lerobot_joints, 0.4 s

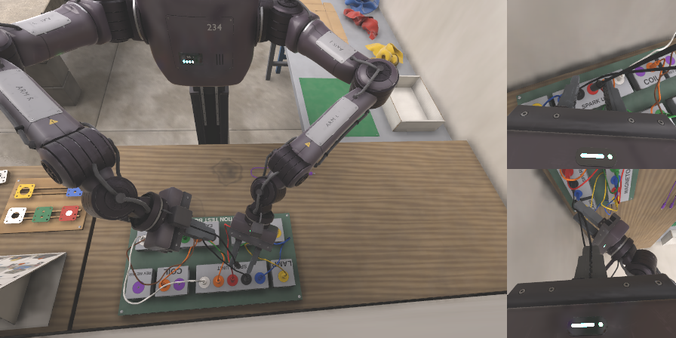R joints 107 32 -104 81 -42 32 78, 612 2 1170, 13 69 -71, -98 19 0, 2. L joints 92 39 -107 95 -32 -21 -69, 655 78 1032, 65 -32 -69, -44 -90 0, 36. Torso joints 808. Base. Camera 769 37 1722, -49 12 -87, 9 99 9
{"right_j1.pos": 106.7, "right_j2.pos": 32.2, "right_j3.pos": -104.2, "right_j4.pos": 81.4, "right_j5.pos": -41.6, "right_j6.pos": 32.3, "right_j7.pos": 77.7, "right_grip.pos": 2, "left_j1.pos": 92.0, "left_j2.pos": 39.4, "left_j3.pos": -107.0, "left_j4.pos": 95.3, "left_j5.pos": -31.6, "left_j6.pos": -21.1, "left_j7.pos": -68.6, "left_grip.pos": 33, "t1.pos": 808.0, "forward.pos": 0.0, "left.pos": 0.0, "turn_left.pos": 0.0}

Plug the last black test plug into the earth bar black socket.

{"right_j1.pos": 106.7, "right_j2.pos": 32.2, "right_j3.pos": -104.1, "right_j4.pos": 81.5, "right_j5.pos": -41.5, "right_j6.pos": 32.2, "right_j7.pos": 77.7, "right_grip.pos": 0, "left_j1.pos": 92.0, "left_j2.pos": 39.5, "left_j3.pos": -107.0, "left_j4.pos": 95.4, "left_j5.pos": -31.6, "left_j6.pos": -21.1, "left_j7.pos": -68.6, "left_grip.pos": 33, "t1.pos": 808.0, "forward.pos": -0.1, "left.pos": 0.0, "turn_left.pos": 0.0}
